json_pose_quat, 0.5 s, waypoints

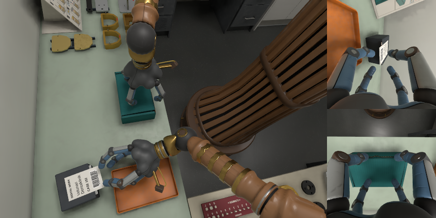R 666 33 952, -5 0 -100, 70 71 -3, 106, tips 0 -63 179, 62 0 179, 0 62 179, -62 0 179. L 829 324 934, 92 17 -34, 11 74 67, 60, tips 0 40 179, 39 0 179, 0 -40 179, -39 0 179. Base. Camera 744 397 1624, -19 -37 -91, -97 20 12
{"right": {"position": [0.666, 0.033, 0.952], "rotation": [0.022, -0.378, -0.926, 0.007], "gripper": 0.106, "thumb": [0.000, -0.063, 0.179], "index": [0.062, 0.000, 0.179], "middle": [0.000, 0.062, 0.179], "ring": [-0.062, 0.000, 0.179]}, "left": {"position": [0.829, 0.324, 0.934], "rotation": [0.507, 0.245, 0.782, 0.267], "gripper": 0.060, "thumb": [0.000, 0.040, 0.179], "index": [0.039, 0.000, 0.179], "middle": [0.000, -0.040, 0.179], "ring": [-0.039, 0.000, 0.179]}, "base": [0.000, 0.000, 0.000]}

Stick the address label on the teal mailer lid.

{"right": {"position": [0.692, 0.019, 0.952], "rotation": [-0.010, -0.378, -0.926, -0.004], "gripper": 0.108, "thumb": [0.000, -0.064, 0.179], "index": [0.064, 0.000, 0.179], "middle": [0.000, 0.064, 0.179], "ring": [-0.064, 0.000, 0.179]}, "left": {"position": [0.829, 0.324, 0.932], "rotation": [0.507, 0.245, 0.782, 0.266], "thumb": [0.000, 0.039, 0.179], "middle": [0.000, -0.039, 0.179]}}
